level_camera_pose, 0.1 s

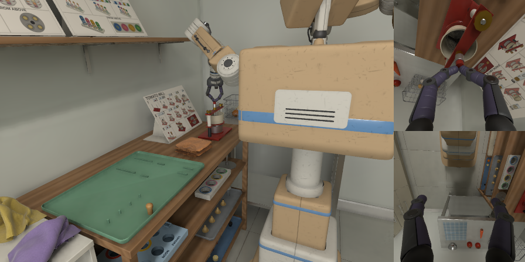R 482 189 1031, 0 100 0, -88 0 47, 126, tips 0 -74 146, 0 74 147. L 89 301 1422, -2 95 32, -100 0 -6, 0, tips 0 8 144, 0 -9 145. Base. Camera 518, -2 33 94, 100 5 0
R620547508500600500412500547126t500500500i500500500 L522575606498595532400500494000t500500500i500500500 B500500500

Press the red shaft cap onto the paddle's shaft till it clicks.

L522577605497595531400499493000t500499500i500505498
